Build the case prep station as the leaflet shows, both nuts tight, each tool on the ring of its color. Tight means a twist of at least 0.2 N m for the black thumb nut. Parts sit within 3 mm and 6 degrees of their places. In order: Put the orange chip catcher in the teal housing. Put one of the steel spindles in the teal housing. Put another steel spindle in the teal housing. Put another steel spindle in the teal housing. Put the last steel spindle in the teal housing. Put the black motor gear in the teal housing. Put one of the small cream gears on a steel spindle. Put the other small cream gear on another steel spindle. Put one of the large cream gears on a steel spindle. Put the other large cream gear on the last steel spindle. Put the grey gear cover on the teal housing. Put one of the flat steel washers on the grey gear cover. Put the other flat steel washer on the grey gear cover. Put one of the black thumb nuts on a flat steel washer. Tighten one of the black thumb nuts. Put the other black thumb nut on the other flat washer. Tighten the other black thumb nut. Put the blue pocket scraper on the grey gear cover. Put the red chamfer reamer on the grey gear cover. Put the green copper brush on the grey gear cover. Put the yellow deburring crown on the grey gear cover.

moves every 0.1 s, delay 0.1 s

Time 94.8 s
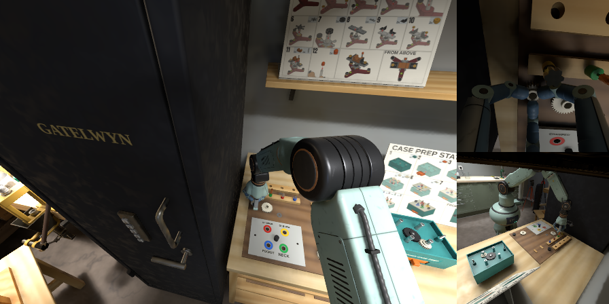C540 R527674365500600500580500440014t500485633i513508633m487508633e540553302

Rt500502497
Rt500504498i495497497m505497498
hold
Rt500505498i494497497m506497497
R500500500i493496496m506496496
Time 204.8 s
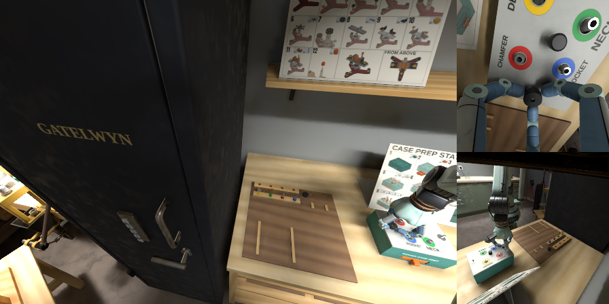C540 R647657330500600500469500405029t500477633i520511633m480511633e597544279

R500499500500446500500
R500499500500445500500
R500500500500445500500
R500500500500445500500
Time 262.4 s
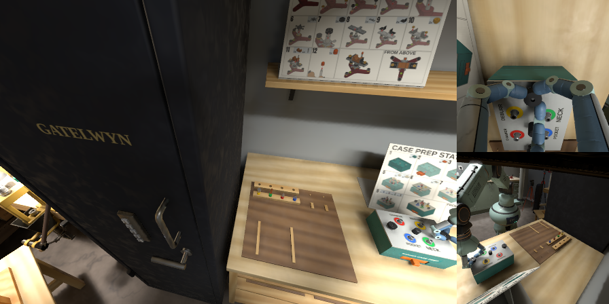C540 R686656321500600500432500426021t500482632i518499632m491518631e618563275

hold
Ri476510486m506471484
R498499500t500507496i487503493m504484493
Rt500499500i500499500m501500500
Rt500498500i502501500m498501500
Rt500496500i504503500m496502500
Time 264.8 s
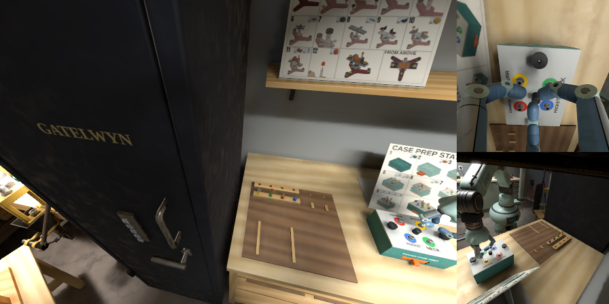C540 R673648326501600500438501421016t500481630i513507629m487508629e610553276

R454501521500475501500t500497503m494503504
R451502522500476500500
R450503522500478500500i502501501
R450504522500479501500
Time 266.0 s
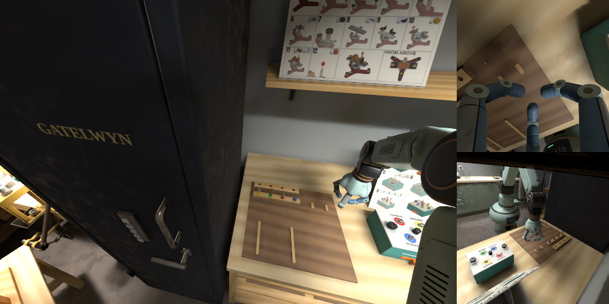C540 R609652353500600500529500404026t500479633i518511632m482510632e579541287

R452506521500477500500
R453507521500475501500
R458507519500477501500
R464508516500482501500
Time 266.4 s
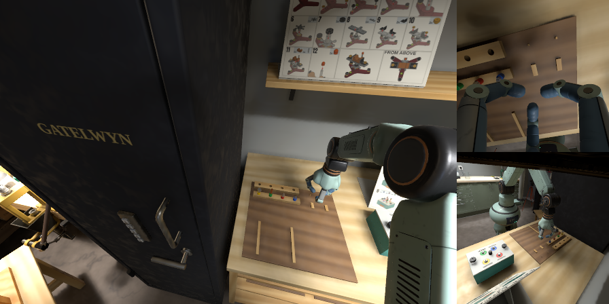C540 R588655362500600499561499421026t500479633i518511632m482510632e570543292

R467512515501490501500
R470515514
R481517508
R492516503
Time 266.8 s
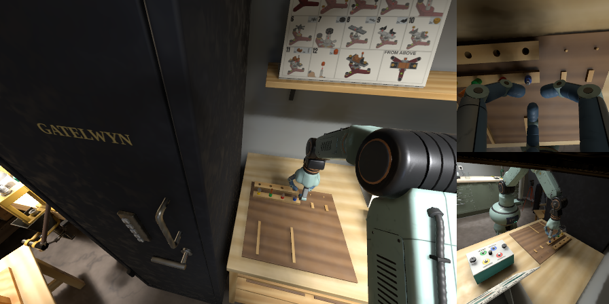C540 R574660368500600500571500429026t500479633i518511632m482510632e564547297

R499510501
R500503500
hold
hold
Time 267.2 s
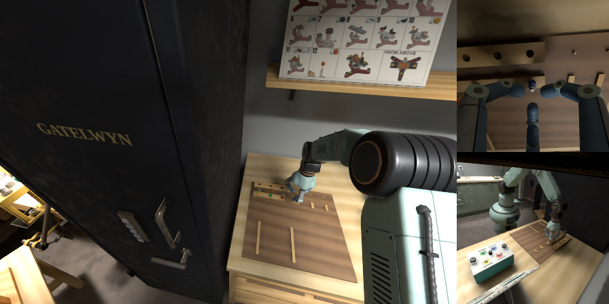C540 R573664368500600500570500429026t500479633i518511632m482510632e563549299

R500506500
R500512499
R500516499
R500517499
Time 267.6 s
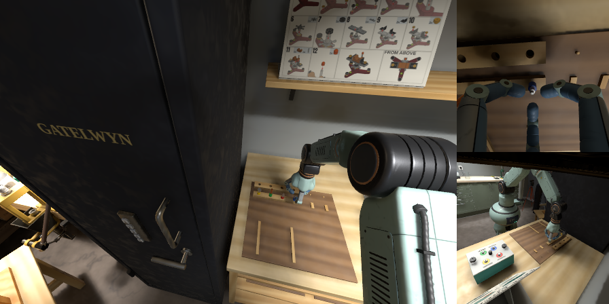C540 R573668368500600500570500429026t500479633i518511632m482510632e564551301

R500515500
R500512500
R499507500
hold
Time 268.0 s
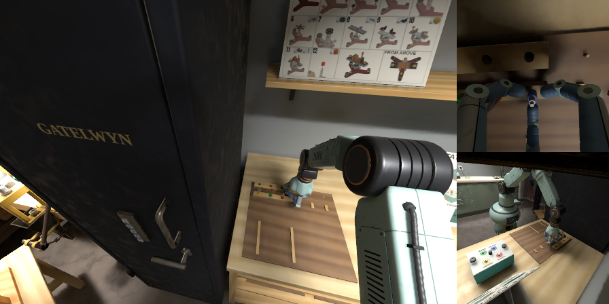C540 R573673368500600500570500429026t500479633i518511632m482510632e564554302

hold
hold
Rt500506499i496498500m504498500
Rt500506499
Rt500505500i496497500m504498500
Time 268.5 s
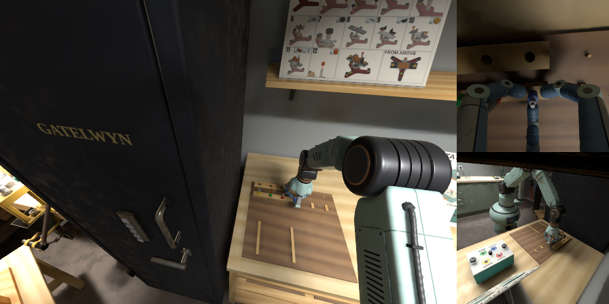C540 R573673368500600500570500429022t500482632i517510632m483510632e564554302

Rt500503500i496497500m504498500
Rt500503500i496497500m504498500
Rt500504500i496498500m504498500
Rt500499500i500501500m502499500
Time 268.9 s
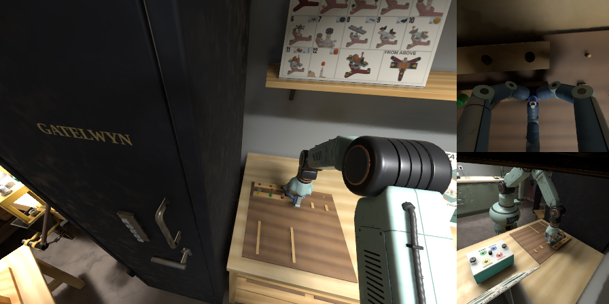C540 R573673368500600500570500429012t500486632i513507633m487507633e564554302

Rt500501498i496498497m504498497
Rt500504496i492495494m507495494
hold
R500497500i494496496m506496496
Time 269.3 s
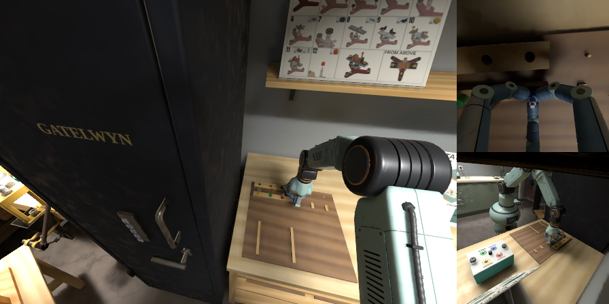C540 R573673368500600500570500429010t500486631i511506632m489506632e564554302

R500491500m506497497
R502485499
R506483497t500505498i494497496m506497496
R513483492
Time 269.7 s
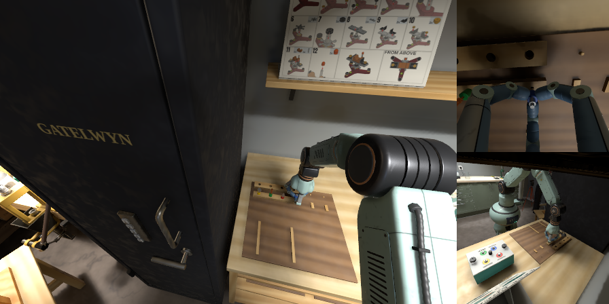C540 R574669368500600500570500429010t500486631i511506632m489506632e564552301

R522484487t500505497
R529484484499495500500i493496495m506496495
R530487482499485500500
R533488481500476499500t500505497
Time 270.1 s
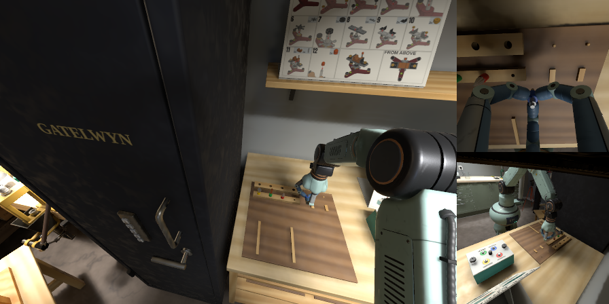C540 R584662362500600500574500433009t500487631i511506632m489506632e567546296

R538488478500471499500i492495495m507495495
R543486475500470500500t500506496i491495493m508495494
R544487474499472500500
R544489474499474500500i491495494
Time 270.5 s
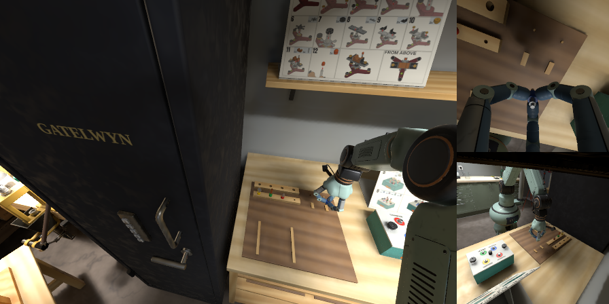C540 R603656351500600500597500474009t500487631i511506631m489506631e576540288

R544489475499475500500
R544489474500476500500
R544489474500476500500
R544490474500475499500
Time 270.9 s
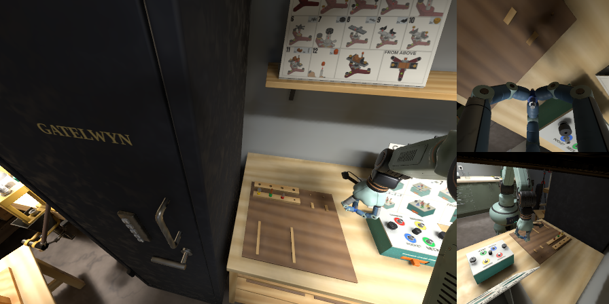C540 R620652341499600500600501506009t500487631i511506632m489506631e582538282

R544490475499474499500
R542491475499472500500
R541493476500470500500
R537495479500473500500
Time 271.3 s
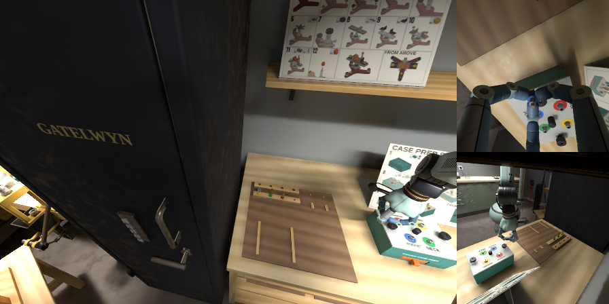C540 R639647331500600500589500545009t500487631i511506632m489506631e590538277

R530497483499479499500
R526500485499487499500
R527503485500494500500
R523508486
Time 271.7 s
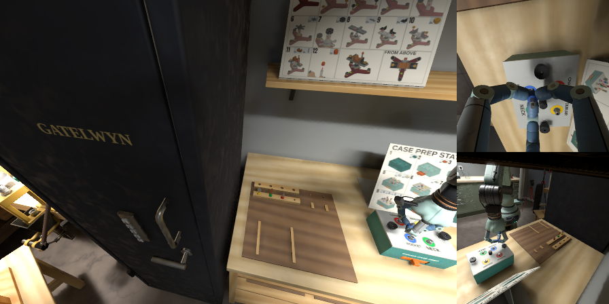C540 R653647323500600500574500567009t500487631i511506632m489506631e596539274

R513513492
R504512498
R500506500
R499502500
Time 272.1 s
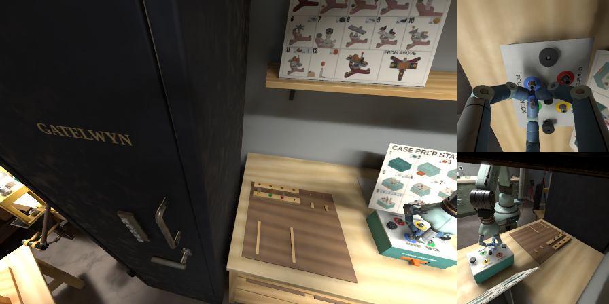C540 R658651320500600500574500567009t500487631i511506632m489506631e601542273

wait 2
R500500500
R501501499501500500500
R501502499i492494493m508494494
R501503499
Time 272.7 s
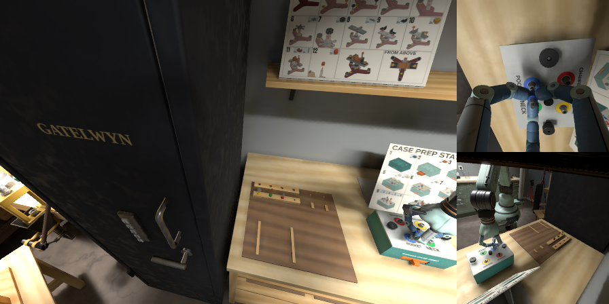C540 R658651320500600500574500567009t500487631i511506632m489506631e601542273

R500504500
R500504500
R500504500
R500505500
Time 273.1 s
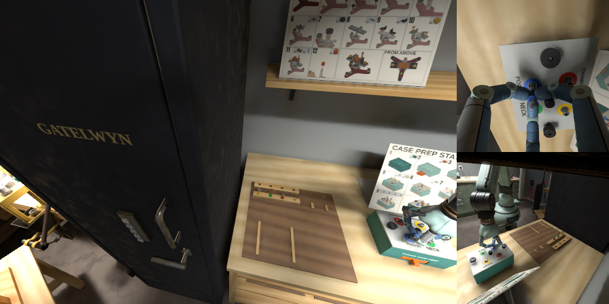C540 R658653320500600501574500567009t500486631i511506631m489506631e601543274

R500506500
R500506500
R500504500
hold
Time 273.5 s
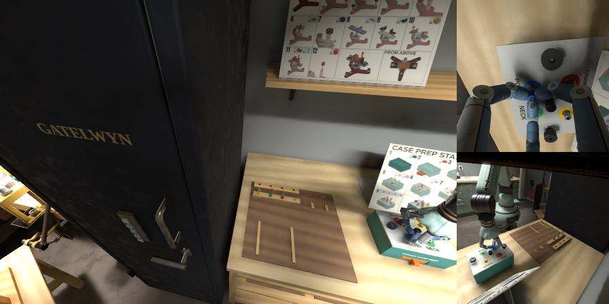C540 R658655320500600501574500567009t500486631i511506631m489506631e602544274

hold
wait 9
Ri492495495m507494495
Rt500503499i496497498m503497498
Rt500499500i500500501m500500501
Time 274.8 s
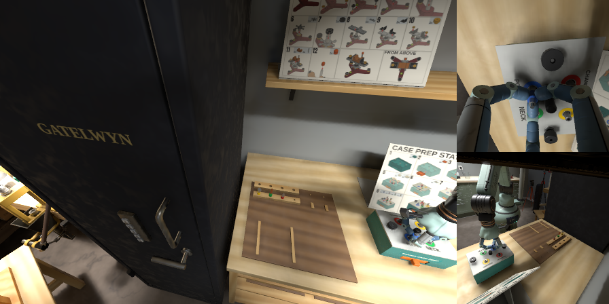C540 R658656320500600501574500567009t500486631i511506631m489506631e602544274

Rt500497500i502501500m498501500
Rt500496500i503502500m497502500
hold
Rt500499500
Rt500499500i502501500m498501500
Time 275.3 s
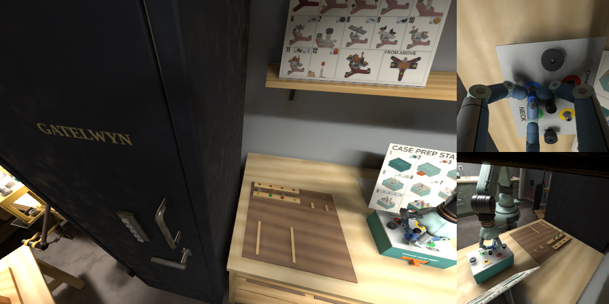C540 R658656320500600501574500567017t500482632i514507632m486508632e602544274

Rt500499501i502502501m498501501
R500495500m498501501
R500487500
R499481501
R497479502
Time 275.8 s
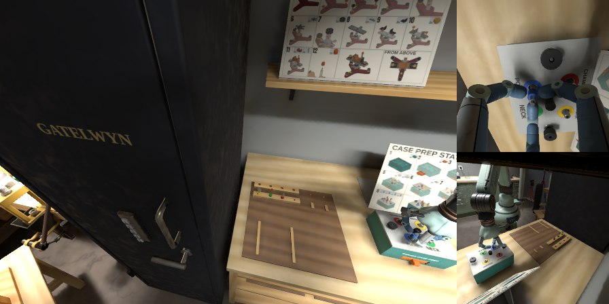C540 R658653320500600501574500567020t500481632i516509633m484509632e601543274

R488483506
R477488512
R470493517
R469497517
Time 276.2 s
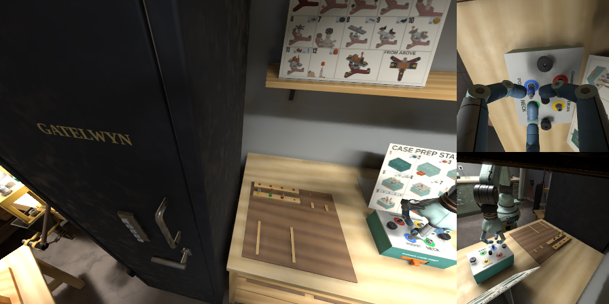C540 R653646323500600501574500567021t500481632i516509633m484509633e597539273

R465500519
R460502522500499500500
R456503524
R455503524
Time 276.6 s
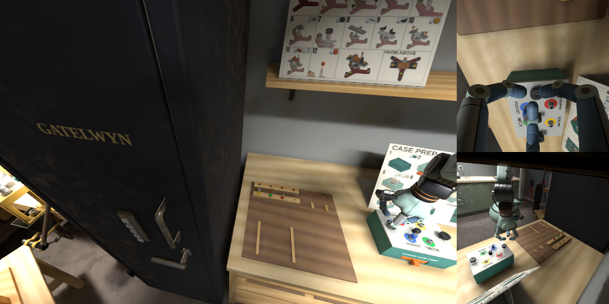C540 R637646331500600501573499568021t500481632i516509633m484509633e589536276

R454504525500499501500
R455505525
R454506525
R454505525
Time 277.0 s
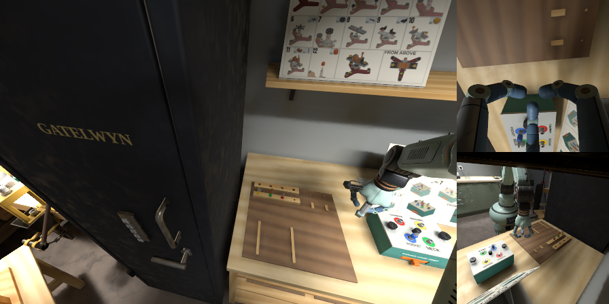C540 R617647342500600500573500569021t500481632i516509633m484509633e580535280

R454505524500499500500
R455505524
R455506525
R455507525
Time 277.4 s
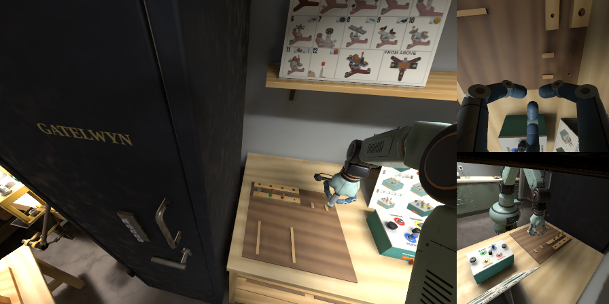C540 R595650353501600500572500569021t500481632i516509633m484509633e570538287

R455507525500499501500
R456507524
R459509522
R464509519
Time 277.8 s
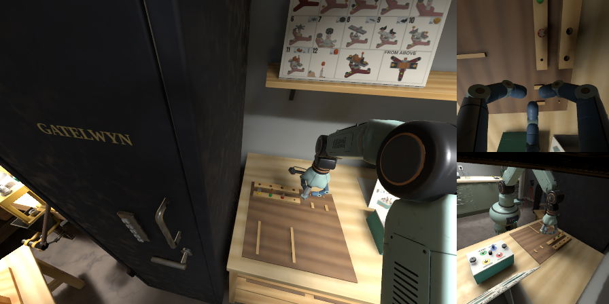C540 R577653362500600500572500570021t500481632i516509633m484509633e564541292

R468511517
R471514516
R479516512
R490517506
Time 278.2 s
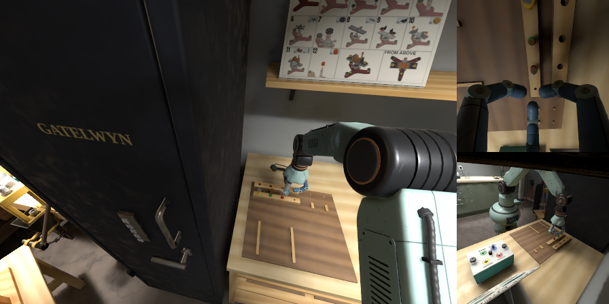C540 R561658371500600500572500570021t500481633i516509633m484509633e557548299

R497513502
hold
hold
R501501499t500499500i501501500m499501500
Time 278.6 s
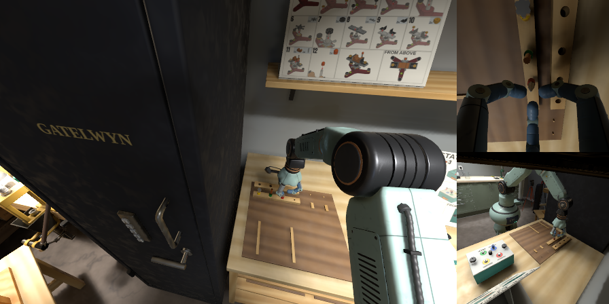C540 R560663372500600500572500570021t500481633i516509633m484509633e557550300

R501507498t500498500i502501500m498502500
R500513498
R500517499m498501500
R500518499m499500500
